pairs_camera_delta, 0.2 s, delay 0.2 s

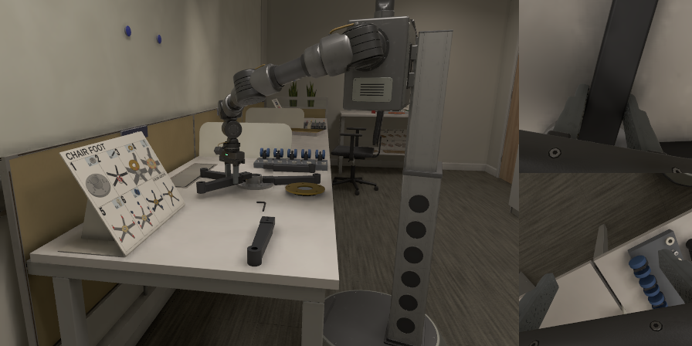R 483 -342 1928, 0 97 23, -43 21 -88, 110. L -113 28 1512, -1 97 22, -68 -17 72, 37. Base. Camera 429, 0 -97 -24

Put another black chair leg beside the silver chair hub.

R: position x=+0 y=+0 z=-1 rotation rx=+0.1 ry=+0.0 rz=+0.0 | L: position x=+0 y=+18 z=+4 rotation rx=-0.4 ry=-0.1 rz=+0.5 grip=-10 | base forward=+0 left=+0 turn_left=+0.0
